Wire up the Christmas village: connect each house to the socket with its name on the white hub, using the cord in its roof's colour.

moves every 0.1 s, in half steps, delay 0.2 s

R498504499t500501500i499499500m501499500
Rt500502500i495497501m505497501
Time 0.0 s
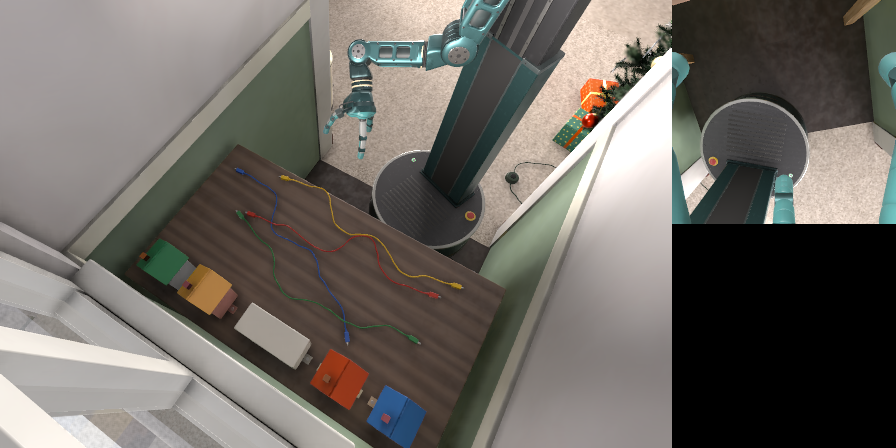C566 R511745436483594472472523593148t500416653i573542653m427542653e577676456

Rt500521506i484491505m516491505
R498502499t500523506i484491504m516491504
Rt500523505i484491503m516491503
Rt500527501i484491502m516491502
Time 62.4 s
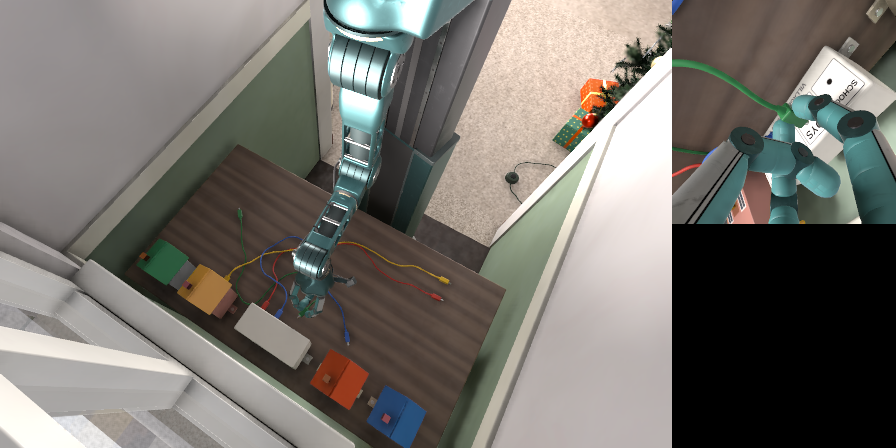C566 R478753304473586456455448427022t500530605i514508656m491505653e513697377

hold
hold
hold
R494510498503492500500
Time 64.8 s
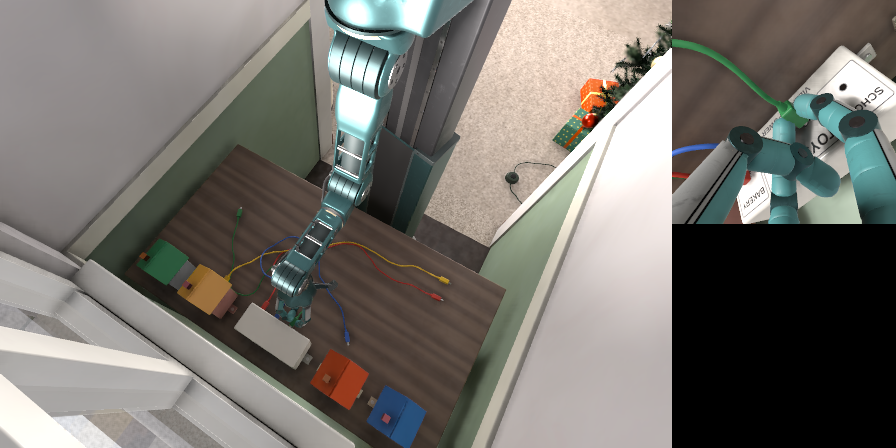C566 R470760299485589458471455416021t500529605i516509656m493504652e507697365

R481500472t500499498m493504502
Rm493504502
R484500475
R493502489m496502502
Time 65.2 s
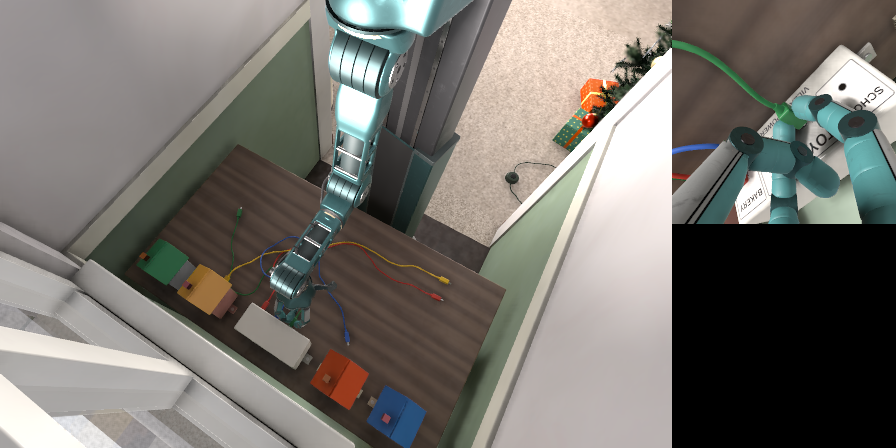C566 R469760299485590458471455415021t500529604i513508655m490506652e506697364

R498500499
R498502499
R497502498t500501502m506497499
Rt500501503m507496499
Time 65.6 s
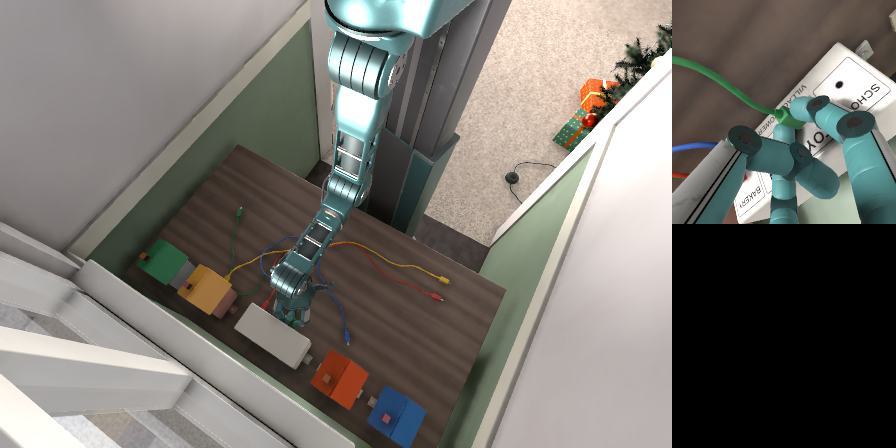C566 R470760299485589457471454416022t500529603i513507655m488507653e507697365

Rm507496500
Ri504502500m497502500
Rt500500499i507504500m494504500
Rt500499498
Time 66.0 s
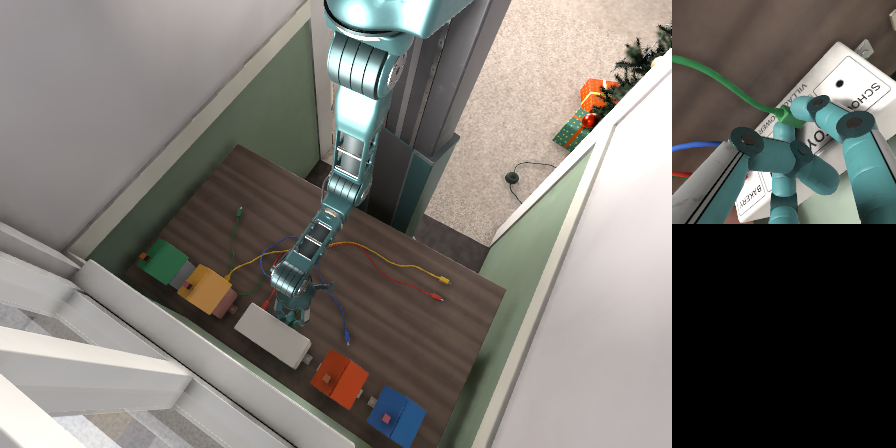C566 R469760299484589457471454416022t500529606i513508655m489506654e507697365

Ri506503499m493504499
Rt500500499i499500500
Ri497498500m493504499
Rt500500501m490506502
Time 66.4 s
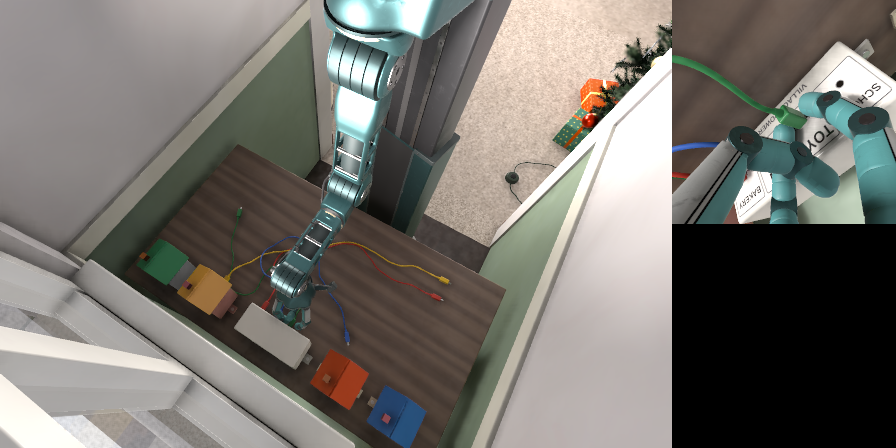C566 R469760299484589457471454416028t500529604i520511655m487508652e507697365

Rt500500502m487508504
Rm487508505
hold
Rm490506504
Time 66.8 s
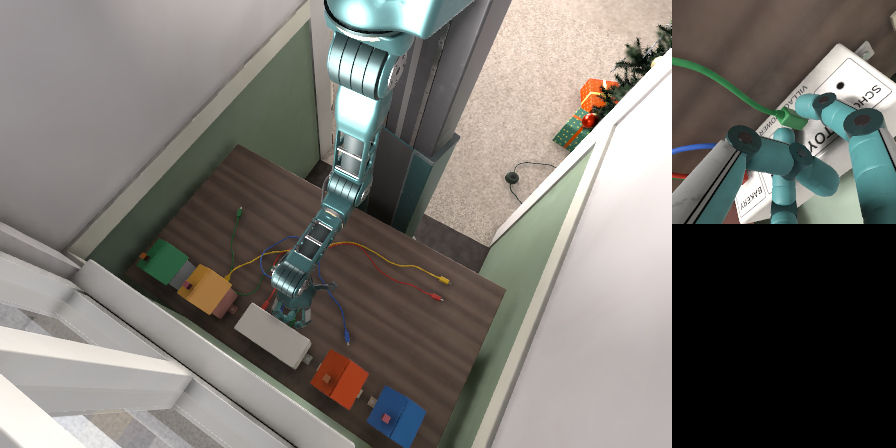C566 R470760299484589457471454416028t500529605i517510655m484509651e507697365

Rm491505503
Rm493504503
R494498495m494503503
R501486506496498502500m495503503
R512474517493496502500
R538468519493490502500m497502501
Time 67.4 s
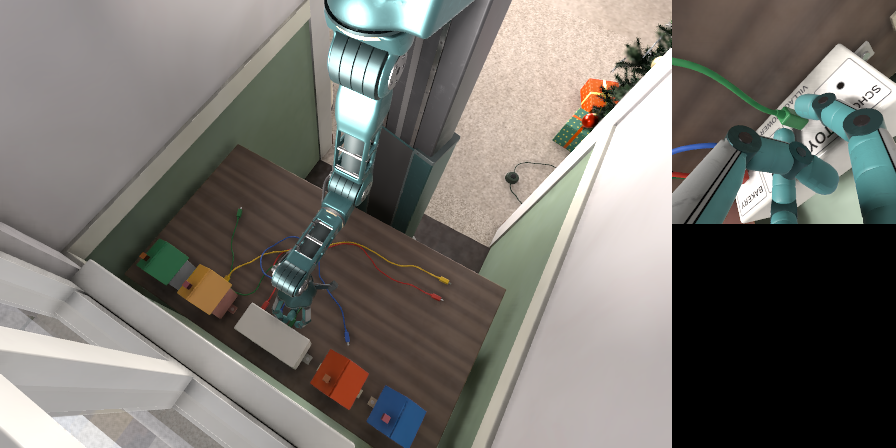C566 R470760299484589457471454416030t500529606i516509655m482511654e507697366

R563472511493482502500i501500499m502499498
R579482493494474501500i501501498m503498497
R584494477498468499500i502501498m503498497
R585504465501464498500
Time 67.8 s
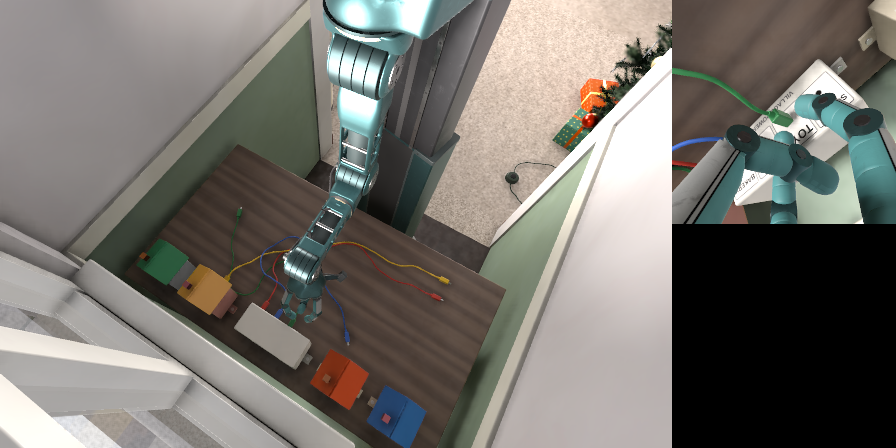C566 R479753301486586451479449417032t500529606i516509654m479512655e511698373

R582512463504464498500
R576518468507468498500
R566524473511474499500
R549528480513482500500
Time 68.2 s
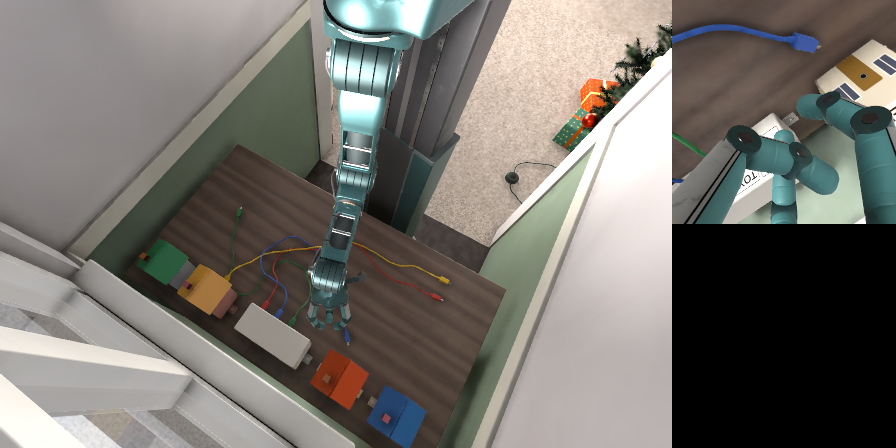C566 R496754295499587451500451413031t500529606i518510653m481511652e511698373

R529526485511488499500
R513516493
hold
hold
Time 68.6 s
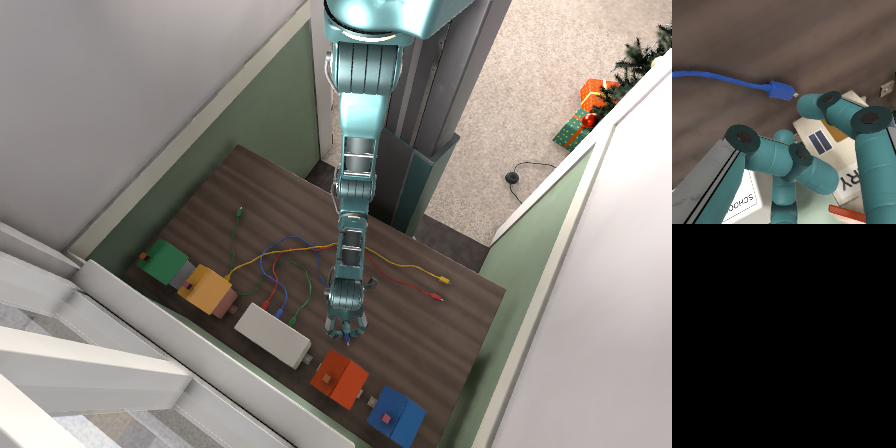C566 R505759291505591458510458410032t500529606i518510653m481511652e511697366

R499502502
R500504500500498500500
R498518499500496500500
R497530498500494500500
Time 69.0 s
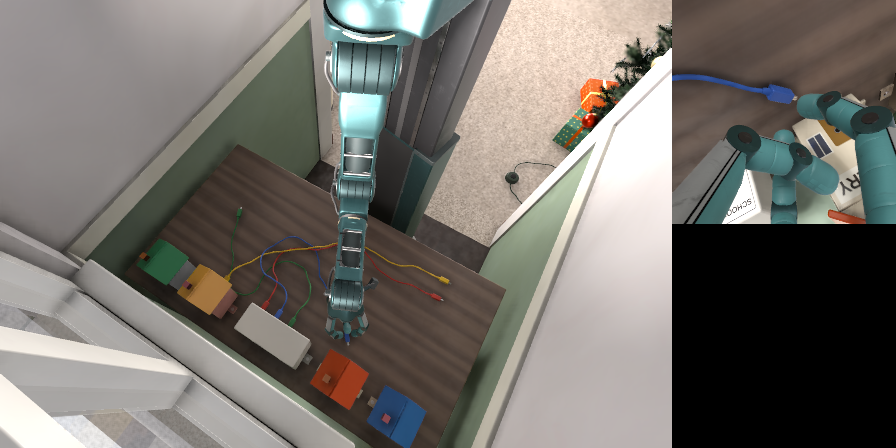C566 R505759291505591458510458410032t500529606i518510653m481511652e511697365

R497536500500494500500
R499532502
R500526500
R500520500
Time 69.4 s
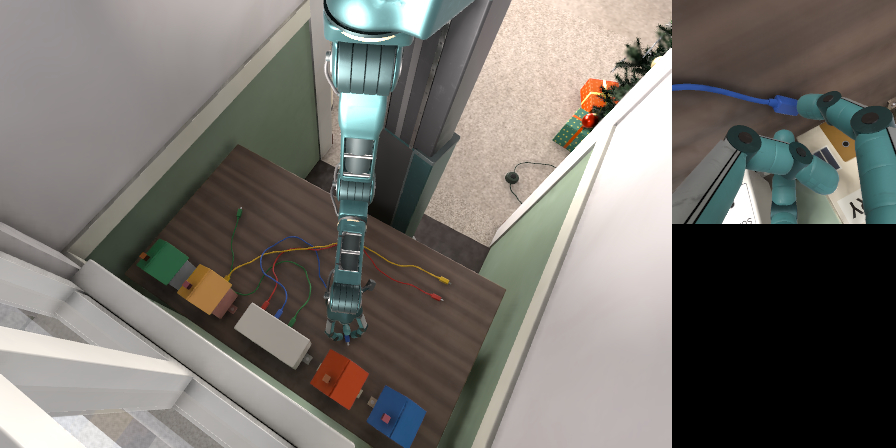C566 R505765291507591458514458410031t500529606i518510653m481511652e510697365

R500512500
R500506500
hold
hold
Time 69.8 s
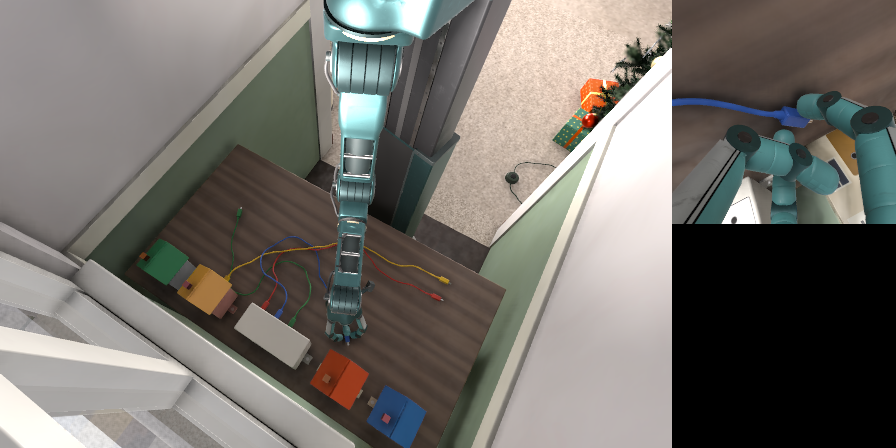C566 R505768291507591458514458410032t500529606i518510653m481511652e510697364

Ri493496501m507496501
hold
Ri492496499
Ri493496498m506497499
Ri491495497m508496498
